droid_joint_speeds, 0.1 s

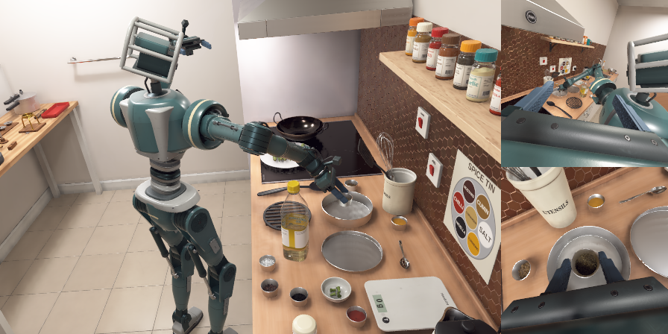R joints 61 117 -97 117 34 -50 -80, 242 -663 992, 26 -61 -75, -92 -40 1, 51. L joints 72 28 -19 103 -45 78 -22, 331 65 1447, -37 -93 -7, -93 38 -1, 110. Torso joints 487. Base. Camera -859 -1142 1805, 67 55 -49, 59 -80 -9

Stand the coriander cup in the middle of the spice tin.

[-0.01, -0.21, -0.16, -0.26, -0.14, 0.14, 0.14, 0.62, 0.01, -0.01, -0.01, -0.01, -0.01, 0.00, 0.00, 0.00, 0.000, 0.000, 0.000, 0.00]
